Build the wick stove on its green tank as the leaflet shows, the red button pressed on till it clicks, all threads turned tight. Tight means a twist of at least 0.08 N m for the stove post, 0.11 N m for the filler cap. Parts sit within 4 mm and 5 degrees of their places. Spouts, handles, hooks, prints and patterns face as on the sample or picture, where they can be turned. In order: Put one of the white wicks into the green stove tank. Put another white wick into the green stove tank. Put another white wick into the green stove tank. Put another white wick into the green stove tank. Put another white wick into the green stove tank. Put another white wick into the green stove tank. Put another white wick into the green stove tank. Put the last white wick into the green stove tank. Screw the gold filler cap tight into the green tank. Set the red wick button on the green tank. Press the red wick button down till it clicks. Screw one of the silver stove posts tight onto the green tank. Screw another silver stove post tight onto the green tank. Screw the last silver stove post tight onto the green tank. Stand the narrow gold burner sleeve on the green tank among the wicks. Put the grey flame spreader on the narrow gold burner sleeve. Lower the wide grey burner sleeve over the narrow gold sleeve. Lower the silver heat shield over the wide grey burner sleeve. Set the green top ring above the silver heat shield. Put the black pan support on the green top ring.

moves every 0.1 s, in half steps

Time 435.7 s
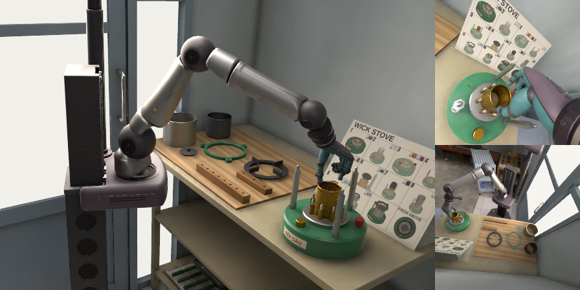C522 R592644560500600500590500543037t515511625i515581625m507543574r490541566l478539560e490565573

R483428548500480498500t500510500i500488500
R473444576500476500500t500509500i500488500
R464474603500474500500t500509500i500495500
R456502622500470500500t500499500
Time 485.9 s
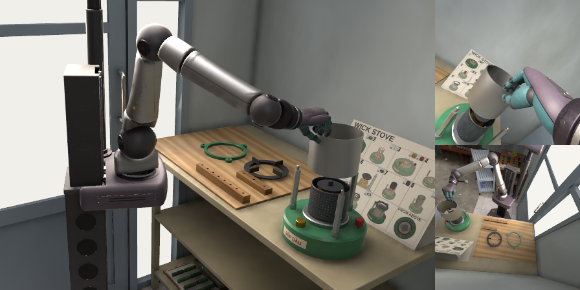C522 R577614552548582529571443542000t514540624i524553626m506555625r490543556l478542551e462557562

R497532485
hold
hold
hold
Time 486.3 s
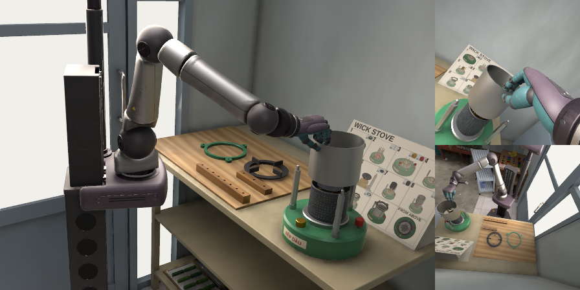C522 R577618550550582528572443540000t514540624i524553626m506555625r490543556l478542551e462558560

hold
hold
hold
hold
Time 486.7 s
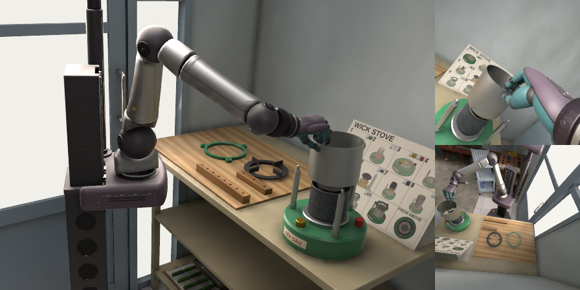C522 R577618550550582527572443540000t514540624i524553626m506555625r490543556l478542551e462558560

hold
R497500504
hold
hold
Rt504518493i498490496m500488493
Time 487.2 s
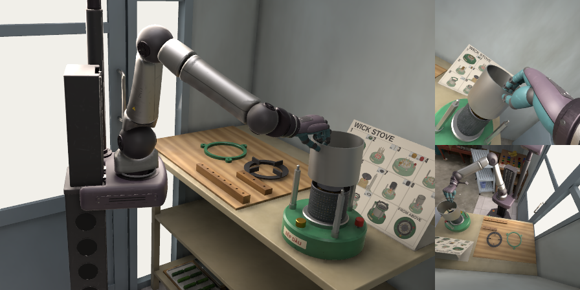C522 R577618550550582527572443540000t514540624i524553626m506555625r490543556l478542551e462558561

hold
hold
R497510495502500502500
R496522491503500507500
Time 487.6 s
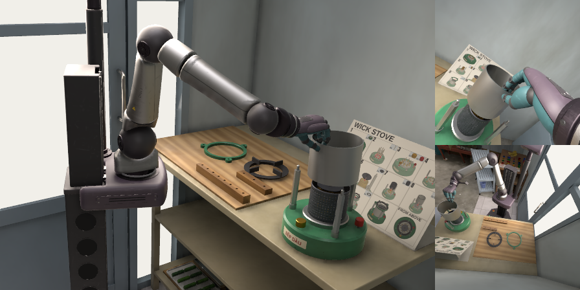C522 R577618550549582528572443540000t515540624i524553626m508555625r490543556l478542551e462558561

R496538491
R495552493
R496562497
R496568499
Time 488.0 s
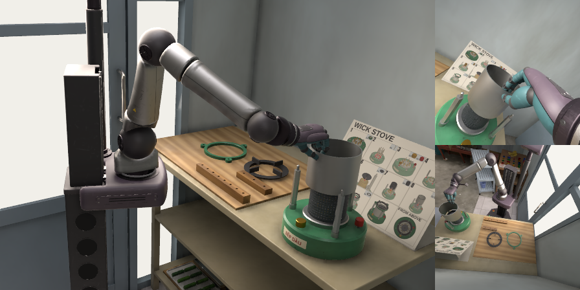C522 R577625549547584528574445539000t515540624i525553626m508555625r490543556l478542551e464559557

R498570502
R498572500
R498570500
R498568502
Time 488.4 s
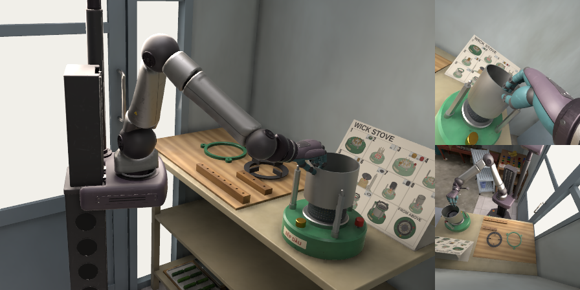C522 R577636549547584528574445539000t515540624i524553626m508555625r490543556l478542551e467562552

R498556502
R498540502
R496522501t504519493i497491497m497487493
hold
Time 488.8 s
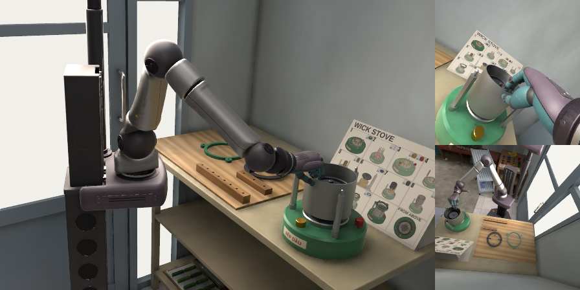C522 R577644549547584528574445539000t515540624i524553626m508555625r490543556l478542551e469565549

hold
Ri498490496m499489494
hold
hold
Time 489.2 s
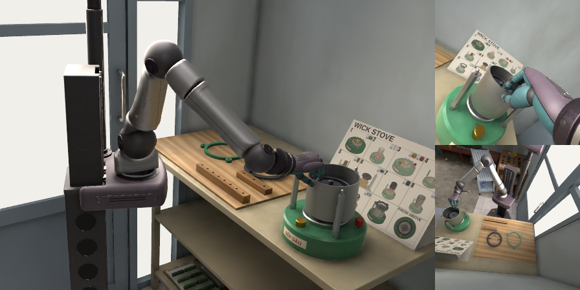C522 R577644549547584528574445539000t516539624i524554626m506553625r490543556l478542551e469565549

R496502501
R496504499
R494504499
hold
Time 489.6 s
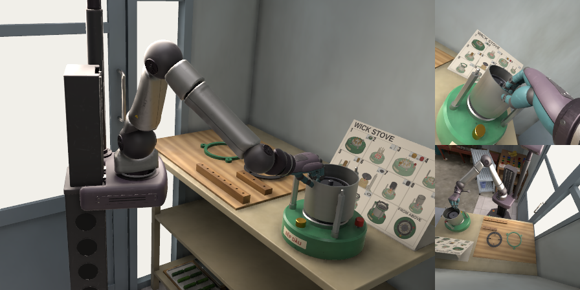C522 R577645549547584528574445539000t516539624i525554626m506553625r490543556l478542551e469565548

hold
R498500502
hold
hold
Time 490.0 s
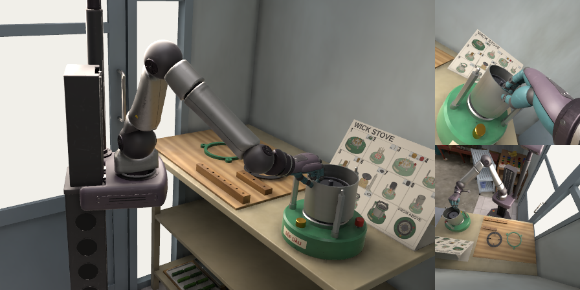C522 R576645548547584528574445539000t516539624i525554626m506553625r490543556l478542551e469565548

R498502502
R498506502
R498512502
R498514502
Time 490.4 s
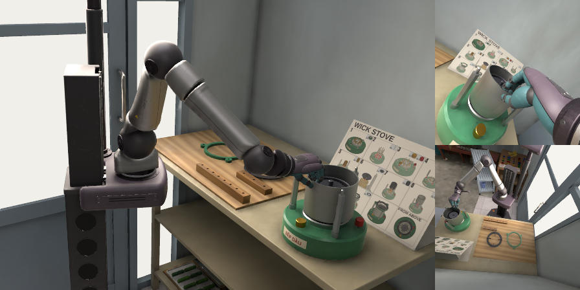C522 R576646549547584528574445539000t516539624i525554626m506553625r490543556l478542551e469565548

R498516502t502519492m500491495
R498514500
R498516500
R496516499
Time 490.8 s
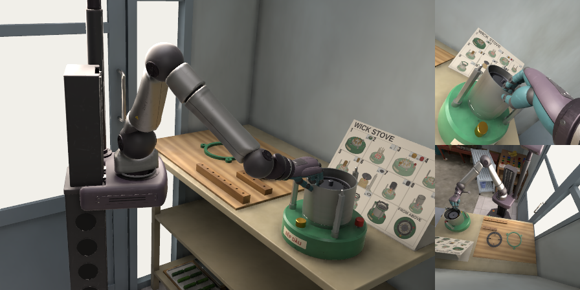C522 R576648549547584528574445539000t515540624i525553626m507554625r490543556l478542551e470566547

R496516501m498489494
R496516501
R498514502
R498514502
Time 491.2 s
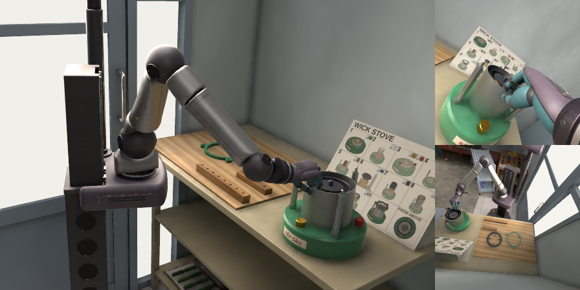C522 R576651549547584528574445539000t515540624i525553626m506554625r490543556l478542551e471567545

R498512502
hold
R498508502
R498500500
hold
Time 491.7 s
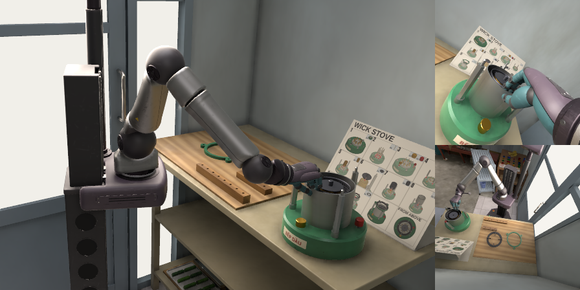C522 R576651549547584528574445539000t515540624i525554626m506554625r490543556l478542551e471568545

hold
R500500502
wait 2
Rt502511496i498494497m499493496
R498498500t500502500i500499500m500499500
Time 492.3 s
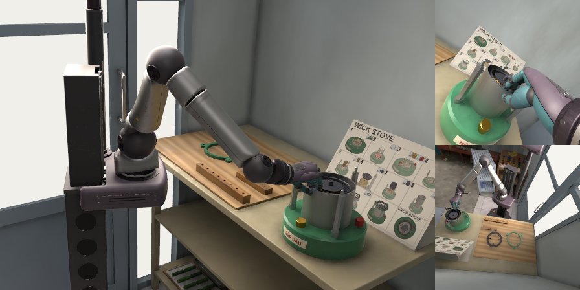C522 R576651549547584528574445539000t515540624i525554626m506554625r490543556l478542551e471568545

R498486500t500498500i500502500m500502500
R498474500t500496500i500504500m500504500
R498468500t500495499i501510500m500505499r500499501l500499501
R498472502t500495500i499506500r500498504l500500503
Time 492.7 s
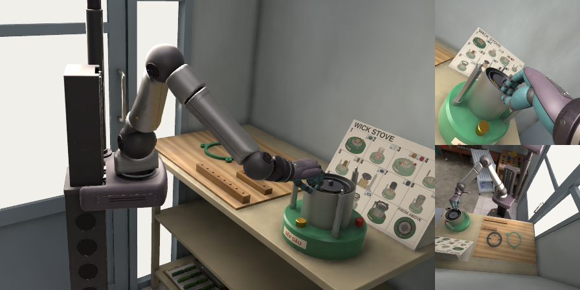C522 R576648548547584528574445539007t515536624i525558626m506558625r490543556l478542551e470567546

R498484502t500497500i499503500r500499504l501498505
R498492502i499498499r500499507l501499503
Rl501498505
Rr500499505
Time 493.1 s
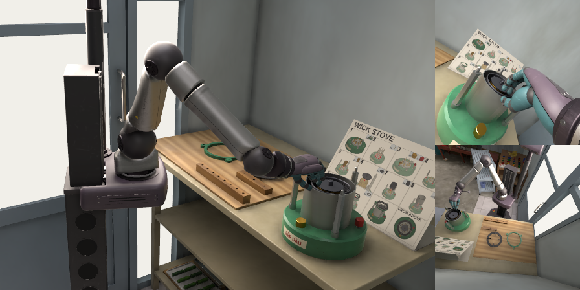C522 R576646549547584528574445539013t515533624i524560625m506561625r490541563l478540556e469566548

Rr500500502
Rr500500502l500500502
Rt500499501i500502501m500499500r500500501
Rt500490502i499514503m499494496
Rt500474503i496529503m499482476
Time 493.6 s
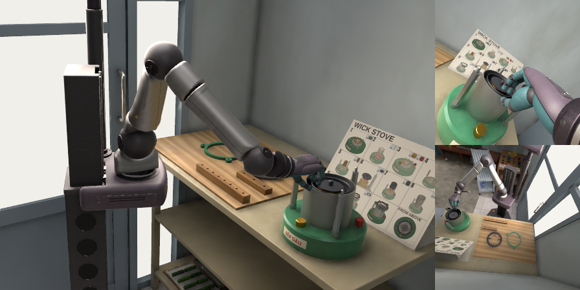C522 R576646549547584528574445539016t515531625i524564626m506559624r490540566l478539560e469566548

Rt500462500i493537499m500484460
Rt501467497i495532495m501492459
Rt500478495i494518495m501499476
Rt500490497m500499490
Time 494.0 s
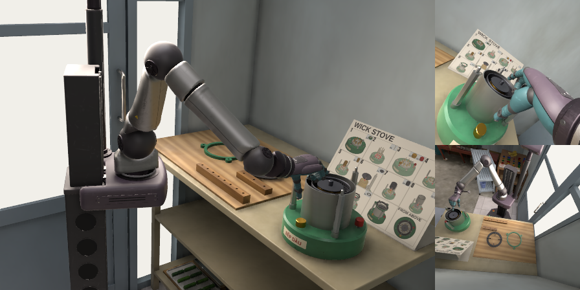C522 R576646549547584528574445539066t515492624i518603624m506544579r490540566l478539560e469566548

Rm500500495
hold
hold
hold
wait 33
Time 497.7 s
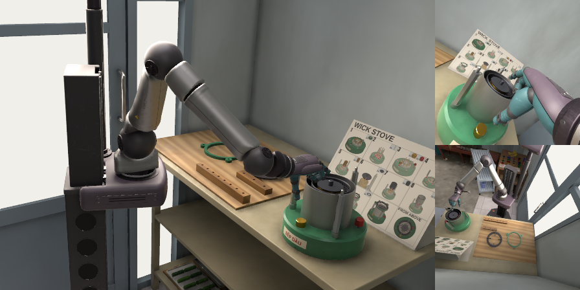C522 R576646549547584528574445539072t515488623i515605624m506544575r490540566l478539560e469566548

R500482502500500502500t500512502i500488502
R499458504t500516500i500482498
R505428517497498506500t500516497i500484496
R510408534495498507500t500511492i500487487
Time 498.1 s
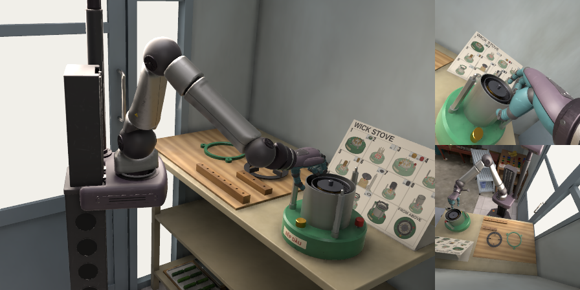C522 R577639550545585528575447540046t515505622i515587621m506544575r490540566l478539560e468564551

R520412563495498507500t501512485i501489485
R529432591494498509500t501510486i500496492
R538464617494498509500t501505491i501497494
R543488635494498509500t499502498i500499500
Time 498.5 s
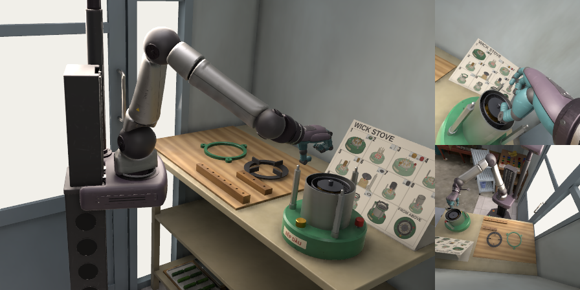C522 R582629564541588526577452542031t516515608i516578609m506544575r490540566l478539560e467559561

R543504645494496509500t500505500i501494498m500500498r500500498l501500498
R540510648494496509500t500502500i500499500m500500499r500500499l501500500
R536514650494496509500t501506498i501496498m500500497r500500498l501500498
R532516651494498509500t500498499i500502499m500500501r500500501l500500501
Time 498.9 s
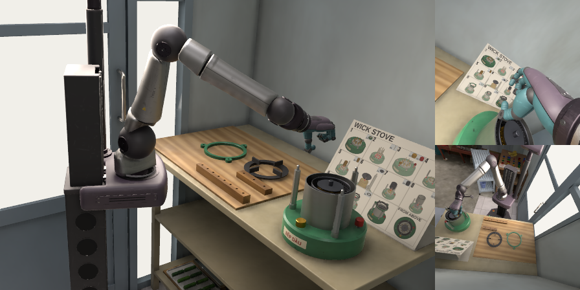C522 R588631587535590524578458545025t516520607i516575608m506544572r490540565l479539558e471558567

R528518652494498509500t500498499
R524520651492498509500
R519524652492498509500
R513526651493498507500
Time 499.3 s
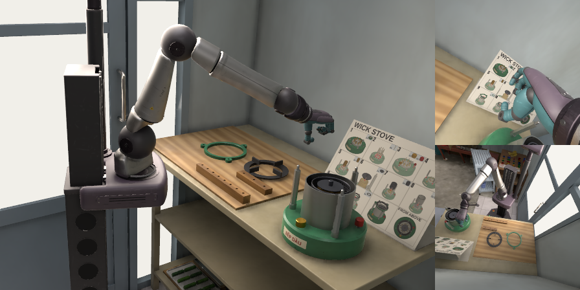C522 R592633608531593521580463548028t516517607i516577607m506544574r490540566l479539560e477558573

R507528652494496509500
R501530651494496509500
R495532652494496509500
R489534651492498509500
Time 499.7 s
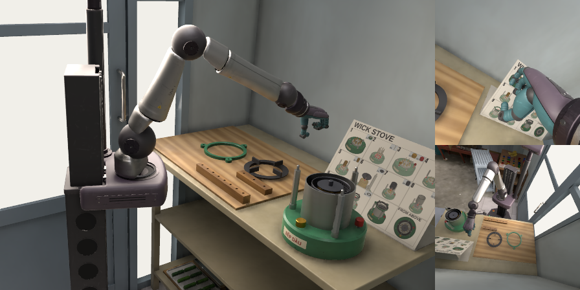C522 R593638632525595518581469550029t516517607i516577607m506544574r490540566l479539560e483559584

R483536650493498507500
R475540648493498507500
R467542646494498509500
R460544643494498509500
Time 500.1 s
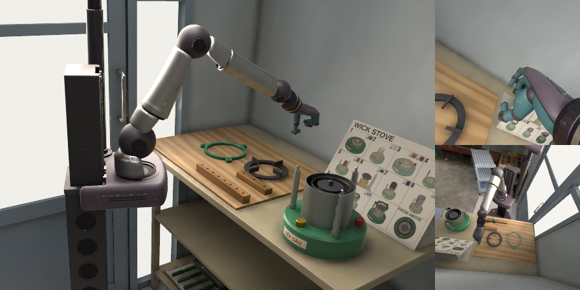C522 R589645658520597514582476553029t516517607i516577607m506544574r490540566l479539560e486561600

R453546640494496509500
R447548636492496509500
R440552633492496509500
R434552630492498509500
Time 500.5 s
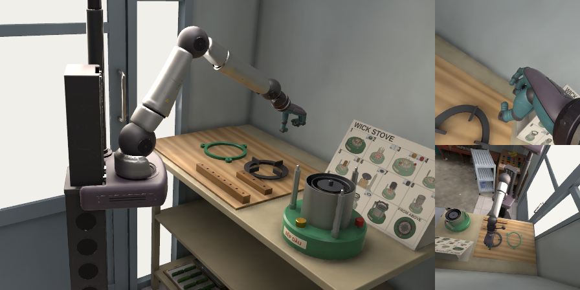C522 R581653680514598511582482555029t516517607i516577607m506544574r490540566l479539560e485565618

R427554626494498509500
R423554622494498509500e455536607
R416558616494496509500
R411558611492496509500
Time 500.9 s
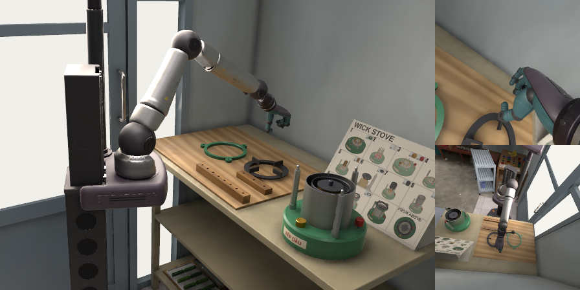C522 R570661697509599508582488556029t516517607i516577607m506544574r490540566l479539560e479570635

R406560606493496507500
R403560601493498507500
R399562599492498509500
R398564594492498509500
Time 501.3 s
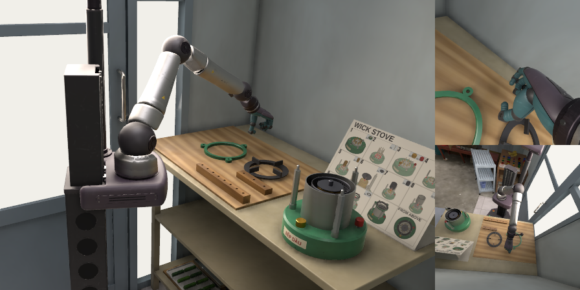C522 R553671716504600503581495558029t516517607i516577607m506544574r490540566l479539560e470577648

R404570583494496509500
R415576569495496507500
R440572547497498506500
R464560528497498504500
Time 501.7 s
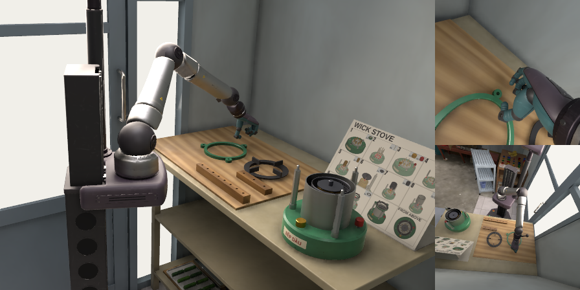C522 R541683727500600500580500560029t516517607i516577607m506544574r490540566l479539560e463585658

R486538511
hold
hold
R498502498
hold
